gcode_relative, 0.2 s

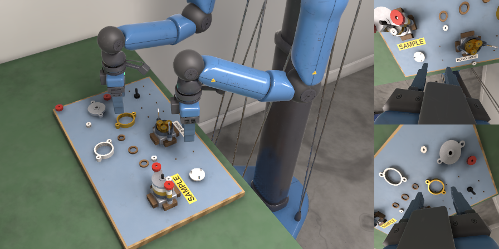R 461 -137 107, 0 0 -100, -42 -91 0, 70. L 357 112 146, 0 0 -100, -40 -92 0, 45. Base. Camera 779 864 1004, -35 -63 -70, -87 49 0

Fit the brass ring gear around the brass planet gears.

T1 G91 G1 X-3.6 Y4.5 Z-2.0 A0.0 B0.0 C7.6 S70.1
T2 G91 G1 X1.8 Y32.5 Z-15.9 A-0.2 B0.6 C-8.4 S44.6
